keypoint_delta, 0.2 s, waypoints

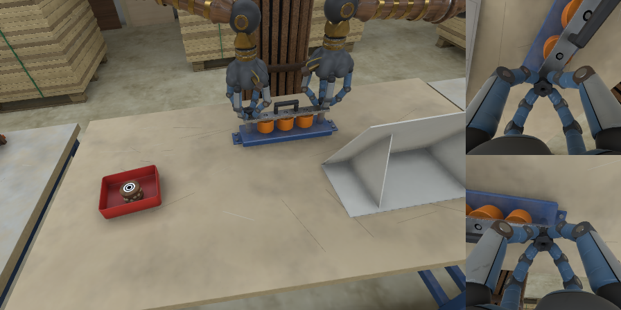R 12 498 722, 0 100 0, -86 0 50, 28, tips 0 -24 177, 23 0 177, 0 24 177, -24 0 178. L 259 499 752, 0 100 0, -99 0 13, 28, tips 0 23 178, 24 0 178, 0 -25 178, -24 0 178. Base. Camera 612, -5 69 72, 100 8 0

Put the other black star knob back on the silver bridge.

R500504500486499507513500492t500515492i477498487m501478488r524501487 L500504500515499498484499502t500488493i481500490m500519490r519500490
